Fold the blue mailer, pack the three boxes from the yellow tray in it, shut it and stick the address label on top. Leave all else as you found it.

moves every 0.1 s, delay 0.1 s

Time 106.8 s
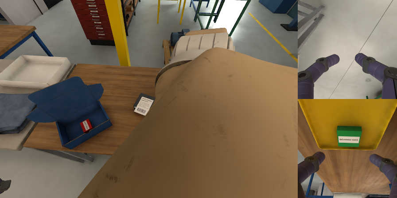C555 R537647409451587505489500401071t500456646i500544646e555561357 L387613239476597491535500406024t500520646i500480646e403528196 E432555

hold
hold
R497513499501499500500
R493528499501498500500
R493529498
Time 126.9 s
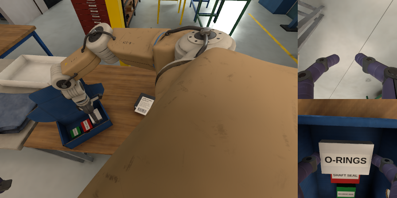C555 R422655327501600500558499419074t500452646i500543647e465555335 L388613240476597491535500406024t500520646i500480646e404528197 E432555

R502519499
R502509499
hold
hold
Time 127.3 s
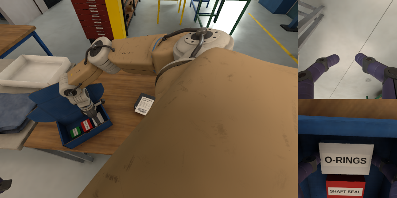C555 R422662327500600500558500419074t500452646i500543647e465559333 L388613240476597491535500406024t500520646i500480646e404528197 E432555

hold
hold
hold
R502497500
hold
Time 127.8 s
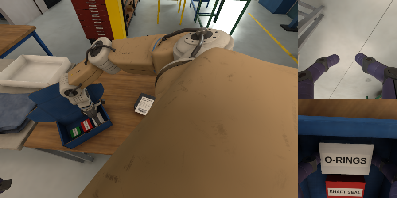C555 R422662327500600500558500419074t500452646i500543647e465559334 L388613240476597491535500406024t500520646i500480646e404528197 E432555

R502498499
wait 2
Rt500506500i500490499
Rt500502500i500497500
Rt500499500i500501500
Rt500497500i500503500
Rt500495500i500505500
Ri500507500
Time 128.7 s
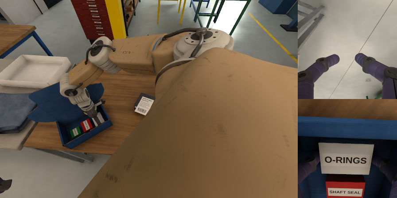C555 R422662327500600500558500419079t500449646i500545647e465559334 L388613240476597491535500406024t500520646i500480646e404528197 E432555

Rt500499500i500505500
Rt500502500
R501497499
R501489499
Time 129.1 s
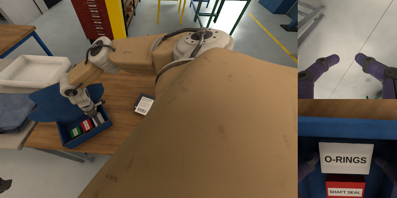C555 R422662327500600500558500419086t500448646i500550647e465559334 L388613240476597491535500406024t500520646i500480646e404528197 E432555

R502479499
R502472499
R502468499
R501465499
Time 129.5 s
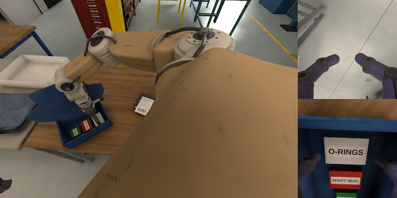C555 R422652327500600500558500419085t500449646i500550647e466552339 L388613240476597491535500406024t500520646i500480646e404528197 E432555

R501465499
R501477499
R502491499
hold
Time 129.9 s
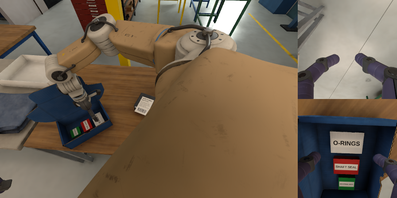C555 R422642327500600500558500419085t500449646i500550647e467546342 L388613240476597491535500406024t500520646i500480646e404528197 E432555

hold
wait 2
R501489496495506498500
R501480494490511497500
R501477493488513496500
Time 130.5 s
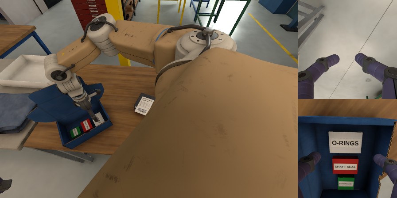C555 R422640326502600495553495415085t500449646i500550647e468545342 L388613240476597491535500406024t500520646i500480646e404528197 E432555

R501477493487514496500
R501478492487514496500
R501478493488514495500e500491499
R500478493488514495500e498489499
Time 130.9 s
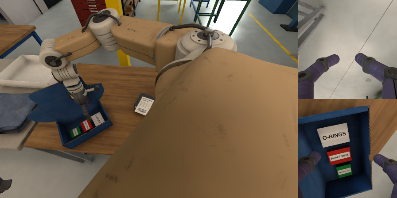C555 R422631323504597476534476409085t500449646i500550647e469542345 L388613240476597491535500406024t500520646i500480646e404528197 E432555

R499479493487514496500e500490501
R499481493487513496500
R499480493488513496500
R500481493488514495500e501497502
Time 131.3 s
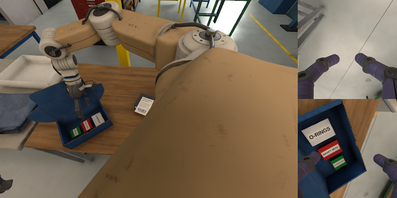C555 R421624320504591460516460410085t500449646i500550647e470540346 L388614240476597491535500406024t500520646i500480646e404528197 E432555

R500480493487514495500e503497503
R500480493487513496500
R500480493488513496500
R500481492488514496500
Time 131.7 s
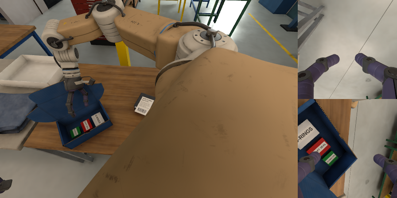C555 R420615318500582443495443418085t500449646i500550647e473538349 L388613240476597491535500406024t500520646i500480646e404528197 E432555

R500481492487514496500
R500481493487514496500
R499482492488513496500
R498483492488513496500
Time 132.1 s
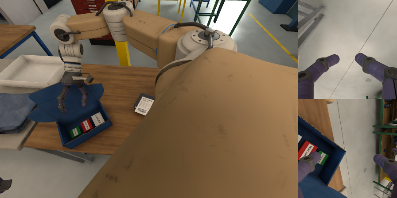C555 R419606315490569429473429435085t500449646i500550647e480542354 L388613239476597491535500406024t500520646i500480646e404528196 E432555

R497484492487514496500
R497484492487514496500
R498484493488513496500
R500489495492508498500
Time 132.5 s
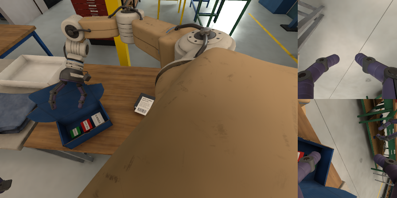C555 R417600312480558421459422453085t500449646i500550647e485546357 L388613239476597491535500406024t500520646i500480646e404528196 E432555

hold
hold
hold
R501499498
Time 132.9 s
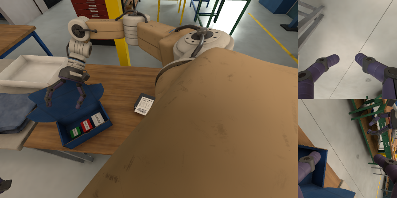C555 R416598311476553419454420462085t500449646i500550647e488549359 L387613239476597491535500406024t500520646i500480646e404528196 E432555

hold
B501501497
B503505487
B507510473
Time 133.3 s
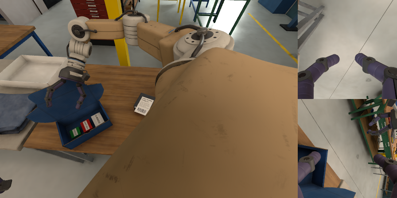C555 R416598311476553419454420462085t500449646i500550647e488549359 L387613239476597491535500406024t500520646i500480646e404528196 E432555

B511515459
B514519447
B517522437
B519525430
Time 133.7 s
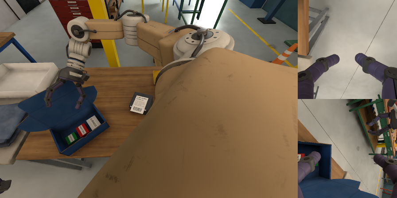C555 R416598311476553419454420462085t500449646i500550647e488549359 L387613239476597491535500406024t500520646i500480646e404528196 E432555

B520526428
B521526426
B520526428
B518524433
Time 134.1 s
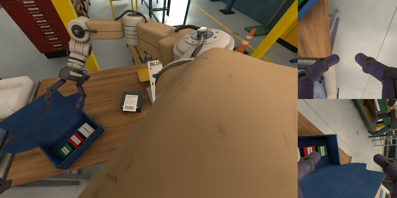C555 R416598312476553419454420462085t500449646i500550647e488549359 L388613240477597491535500406024t500520646i500480646e404528197 E432555

B516521440
B513518450
B509513464
B506508477
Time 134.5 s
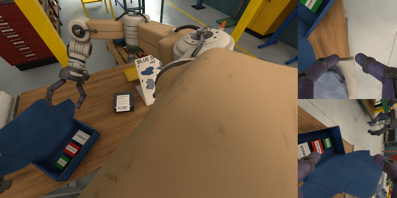C555 R417598312476553419454420462085t500449646i500550647e489549359 L388613240476597491535500406024t500520646i500480646e405528197 E432555

hold
hold
hold
hold
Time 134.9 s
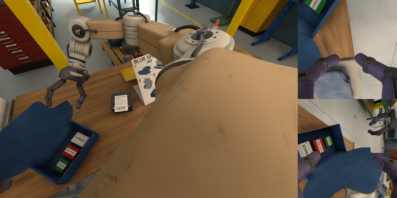C555 R417598312476553419454420462085t500449646i500550647e488549359 L388613239476597491535500406024t500520646i500480646e404528196 E432555

hold
R501499498
R501503498e496506498 L501503498e501505502
R502510498e495514497 L501510499e501513502
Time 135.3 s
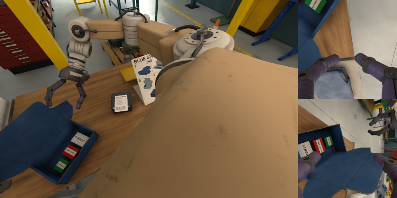C555 R416598312476553419454420462085t500449646i500550647e488549359 L388613239476597491535500406024t500520646i500480646e404528196 E432555

R502517498e494521496 L501517499e500520502
R501522498e494524496 L501523498e500523502
R501524498e495525496 L501525498e500524502
R501521498e495523497 L501521498e500522502
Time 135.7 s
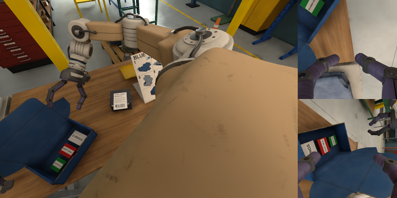C555 R417600312476553419454420462085t500449646i500550647e488552358 L388615239476597491535500406024t500520646i500480646e404529197 E432555

R501520498e495523497 L501520498e500522501
R502520498e496523498 L501520498e500523501
R502519498e496522498 L501519499e500522502
R501518498e496521498 L501519499e500521502
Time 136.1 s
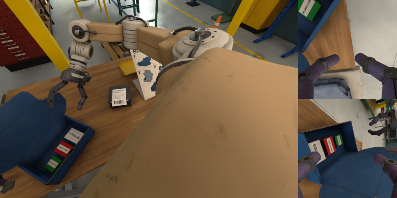C555 R417600312476553419454420462085t500449646i500550647e488553357 L388615239476597491535500406024t500520646i500480646e404529197 E432555

R501519497e495523497 L501519498e500521502
R501517497e496522498 L501518498e500520501
R502513498e496520499 L501513498e500517501
Re496512498 L501505499e500510501
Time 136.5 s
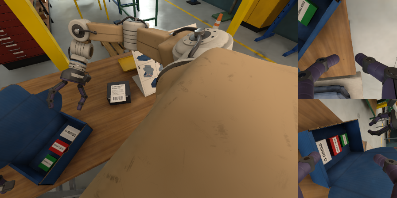C555 R417599311476553419454420462085t500449646i500550647e488552357 L388614239476597491535500406024t500520646i500480646e404527196 E432555

hold
hold
L501500498
hold
R501499498
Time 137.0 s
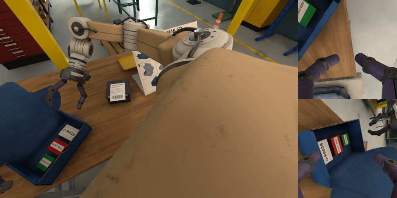C555 R417598311476553419454420462085t500449646i500550647e487554357 L388613239476597491535500406024t500520646i500480646e404528196 E432555

E512499
E537497
E570495
E602492
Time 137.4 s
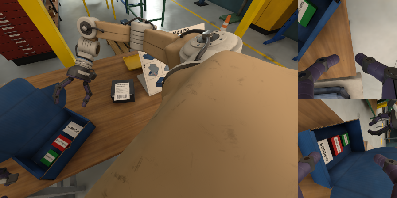C554 R428598321466553422450420468085t500449646i500550647e503554357 L390613253475597494523500403024t500520646i500480646e401528208 E440554

E627490
E641489
E642489
E629490
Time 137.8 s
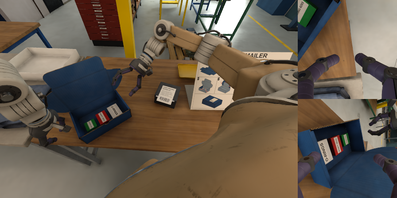C552 R487599344430553453440420500085t500449646i500550647e570555334 L418614306476597508467500406024t500520646i500480646e403529263 E472552

E604492
E569495
hold
hold
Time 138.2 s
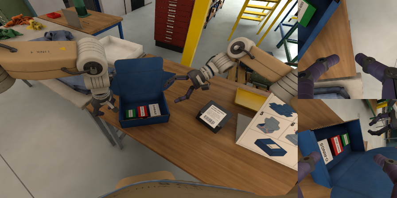C550 R528600340417553481444420521085t500449646i500550647e602555301 L451615329481597516436500424024t500520646i500480646e421529294 E493550

hold
hold
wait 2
R499498499t500502500i500499500 L499499499500500499500t500501500i500499500
R499495501498503502500t500512500i500488500 L501499500498497493500t500510500i500490500e492498499
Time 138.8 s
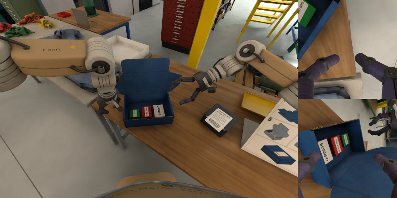C550 R530600339417553482444420522085t500449646i500550647e603555300 L452615330481597517434500425024t500520646i500480646e422529296 E494550

R499492504496506503500t500512500 L503499501496495487500e485497498
R500490505496507504500i500488500e504499499 L503498502495494484500i500492500e480496496
R500490505496506504500t500505500i500495500e504498498 L503498502495493484500
R500490505495506504500t500503500i500495500e502499499 L504499502495493484500e480503497
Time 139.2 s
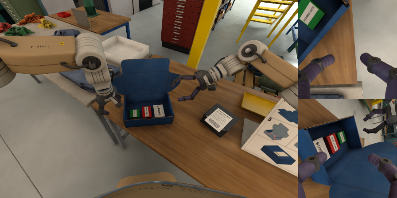C550 R530597342413548486450419530062t500460646i500539647e605556298 L454615331498599510441507420043t500530646i500471647e414528294 E494550

R499490506495507505500t500500501i500499500e502501498 L504499502495494483500
R499490506496507505500t500506499i500490498 L504499502495494483500
R499490505496507504500t500501500i500499500 L504499502495493484500
R499490505496507504500t500508499i500489499 L504498502495493484500
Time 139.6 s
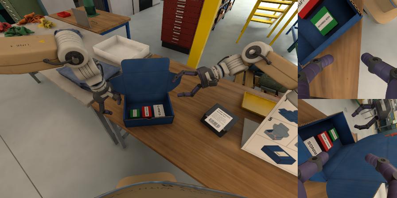C550 R530593345409542492459418541052t500464646i500533646e607557297 L457615333521598503452514414044t500530646i500470647e405531292 E494550

R500490505496507504500t500499501i500503501 L504498502495494484500
R500491505495507504500t500499500 L503499501495494484500
R500491505495506504500 L503499502495494484500
R499490506496507505500t500499500 L504499502495493483500
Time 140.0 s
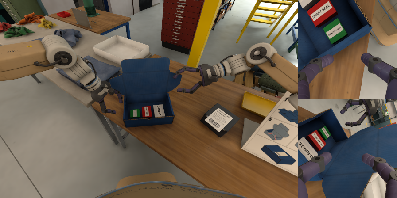C550 R530589348407537498467419549050t500466646i500532646e608559295 L460614334540592500462516409044t500530646i500470647e400536291 E494550

R499490506496507505500 L504499502495493484500
R500490505496507504500 L504499501495493484500
R500490506496507504500 L504499501496494484500
R499490505495507505500 L504499502495494483500
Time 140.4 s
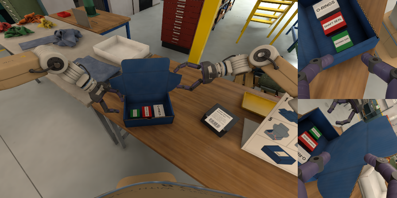C550 R530585352405530506479421558053t500465646i500535647e610562292 L463614335563577498477516404044t500530646i500470647e393546287 E494550

R499490505495506505500 L505499502495494483500
R499491506496506504500 L505500501495493484500
R498490506496506504500 L504500501495493484500
R498491505496506504500 L505501501495493484500
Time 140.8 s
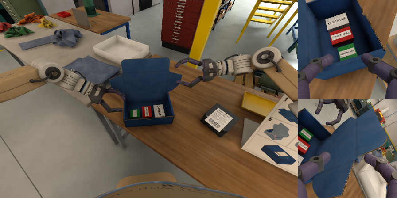C550 R530581356404525513489424565053t500465646i500535647e610565291 L465614337580560500490513401044t500530646i500470647e391554284 E494550

R498492505496506504500 L505502501495493484500
R494494504497505503500 L505503501495493484500
R490496503498503502500 L505503501496494484500
R488498503499502501500 L505504500496494485500
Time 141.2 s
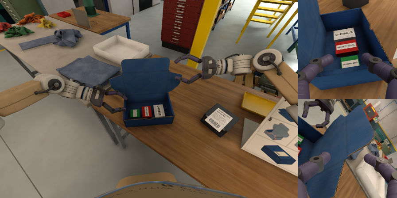C550 R529579358404521519498428569053t500465646i500535647e609567290 L468615338592540504502506400044t500530646i500470647e392564281 E494550

R486500503 L506506500496494487500
R485501502500501500500 L507510500497496491500
R484501502 L507514500
R483502502 L506513499500499498500
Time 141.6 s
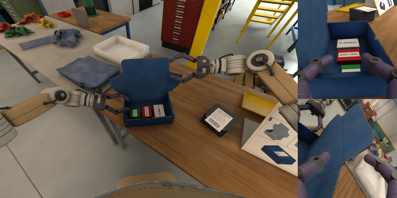C550 R523580360404520521500428570053t500465646i500535647e605569292 L471619339596525509509500400044t500530646i500470647e397571280 E494550

R485502502501500500500 L502508499
R490500501507499499500 L499508498
R496499501514497497500 L499509497
R499498501517497496500 L499509497
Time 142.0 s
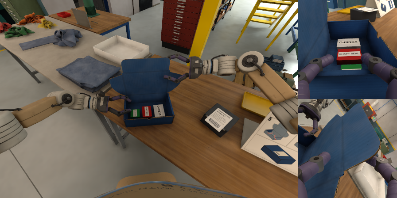C550 R517581362404520521498424565053t500465646i500535647e602569295 L472621340597523509510500400044t500530646i500470647e399572281 E494550

R500497501517497496500 L499508497500500501500
R499498500518496496500
R499498500518496496500
R500498499517496496500
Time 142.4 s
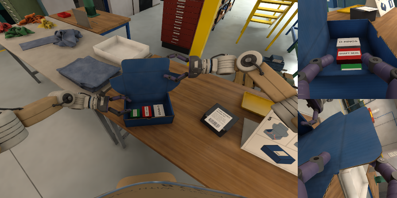C550 R517580363404520521491411545053t500465646i500535647e603568295 L472621340597524509509500400044t500530646i500470646e400572282 E494550

R501498498517497496500
R501499496517497496500
R501499495517496496500
R501499495518496496500
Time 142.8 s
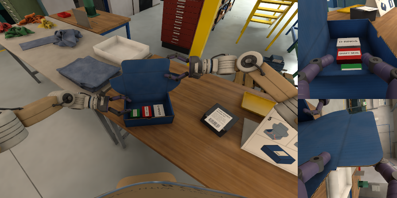C550 R518580362404520521483403517054t500465646i500535647e605567294 L472621340597524509510500400044t500531646i500470646e400572282 E494550

R502500494518496496500
R502500494518497496500
R502501495518497496500i500499500
R502502495519497496500
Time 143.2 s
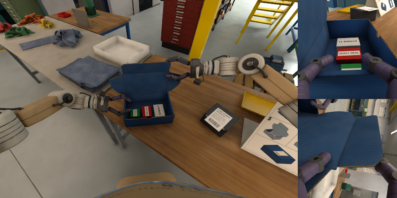C550 R518581359404520521478403492054t500465646i500536647e608567292 L472621340597524509510500400044t500530646i500470646e400572282 E494550

R502504494519497496500t500499500
R502506494519497496500
R502509494519496495500
R502516493516497496500t500496500i500497499
